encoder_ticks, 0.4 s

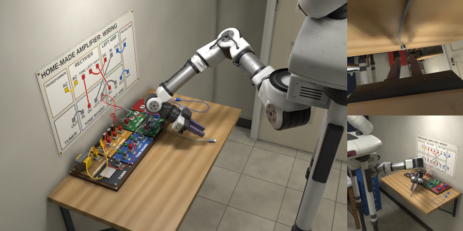R joints 49 103 -123 102 120 -107 23, 556 -115 53, -76 -29 -58, 35 -94 1, 25. Torso joints 679. Base. Camera 150 935 959, 36 -72 -59, -90 -43 -3
2602,3216,653,3208,3409,835,2311,25,679,0,0,2048

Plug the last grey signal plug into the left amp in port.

2632,3194,627,3259,3362,870,2318,25,679,0,0,2048
